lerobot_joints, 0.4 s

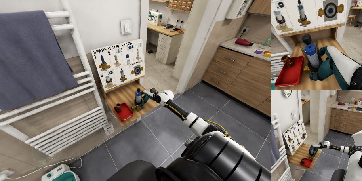R joints -4 47 97 68 -38 32, 487 -375 68, 26 66 -71, 93 -36 0, 69, tips 15 5 124, 24 89 125, 6 89 125, -10 40 66, -21 39 60. Torso joints 378. Base. Head -35 43. Camera 68 -53 684, 59 -41 -69, -57 -82 1
{"j1.pos": -3.5, "j2.pos": 46.5, "j3.pos": 97.4, "j4.pos": 68.4, "j5.pos": -38.2, "j6.pos": 31.7, "grip.pos": 72, "thumb_x.pos": 15.4, "thumb_y.pos": 5.0, "thumb_z.pos": 124.5, "index_x.pos": 23.8, "index_y.pos": 88.9, "index_z.pos": 125.3, "middle_x.pos": 6.1, "middle_y.pos": 88.8, "middle_z.pos": 125.4, "ring_x.pos": -9.9, "ring_y.pos": 40.3, "ring_z.pos": 65.8, "little_x.pos": -21.4, "little_y.pos": 38.7, "little_z.pos": 59.9, "t1.pos": 377.8, "forward.pos": 0.0, "left.pos": 0.0, "turn_left.pos": 0.0, "pan.pos": -34.5, "tilt.pos": 42.7}

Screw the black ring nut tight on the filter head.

{"j1.pos": 19.0, "j2.pos": 43.3, "j3.pos": 71.4, "j4.pos": 91.7, "j5.pos": -70.4, "j6.pos": -11.4, "grip.pos": 58, "thumb_x.pos": 14.5, "thumb_y.pos": 11.8, "thumb_z.pos": 124.5, "index_x.pos": 23.8, "index_y.pos": 80.9, "index_z.pos": 125.3, "middle_x.pos": 6.1, "middle_y.pos": 81.2, "middle_z.pos": 125.4, "ring_x.pos": -10.0, "ring_y.pos": 40.5, "ring_z.pos": 65.6, "little_x.pos": -21.2, "little_y.pos": 38.6, "little_z.pos": 60.0, "t1.pos": 377.8, "forward.pos": 0.0, "left.pos": -0.2, "turn_left.pos": 0.0, "pan.pos": -34.5, "tilt.pos": 42.7}
